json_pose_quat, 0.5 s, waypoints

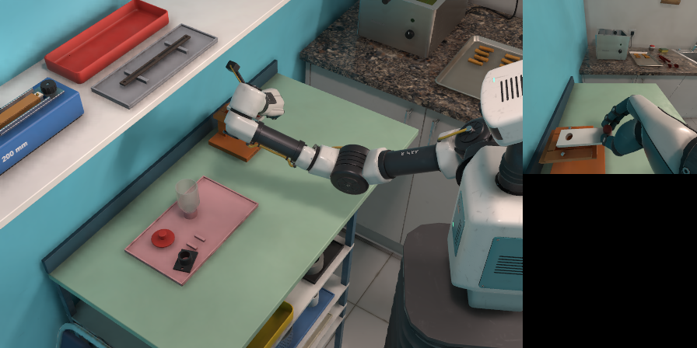R 539 -518 1065, 35 -39 -85, -76 -65 -2, 10, tips 15 32 124, 24 56 126, 6 58 125, -10 43 56, -22 42 51. Base. Camera 333 899 2244, 10 -70 -71, -99 -12 -2
{"arm": {"position": [0.539, -0.518, 1.065], "rotation": [0.108, 0.872, -0.406, 0.251], "gripper": 0.010, "thumb": [0.015, 0.032, 0.124], "index": [0.024, 0.056, 0.126], "middle": [0.006, 0.058, 0.125], "ring": [-0.010, 0.043, 0.056], "little": [-0.022, 0.042, 0.051]}, "base": [0.000, 0.000, 0.000]}

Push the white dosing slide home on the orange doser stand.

{"arm": {"position": [0.541, -0.518, 1.056], "rotation": [0.124, 0.872, -0.401, 0.254], "gripper": 0.000, "thumb": [0.017, 0.050, 0.119], "index": [0.022, 0.047, 0.123], "middle": [0.006, 0.050, 0.121], "little": [-0.021, 0.041, 0.051]}}
